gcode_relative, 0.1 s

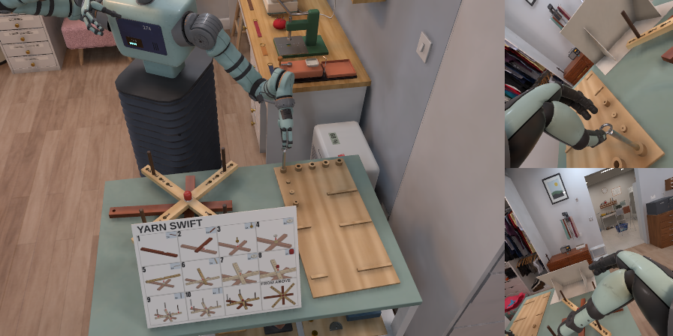R 342 72 499, -2 91 -42, 100 4 4, 81, tips 13 -10 103, 18 89 104, 3 90 105. L 291 630 145, 16 10 -98, -84 -51 -19, 26, tips 12 -20 104, 20 -58 106, 5 -59 105. Base. Camera 1385 941 1185, -65 -26 -72, -36 93 -1

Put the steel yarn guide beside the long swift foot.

T2 G91 G1 X-0.2 Y-0.3 Z-10.0 A0.0 B0.0 C0.0 S25.5
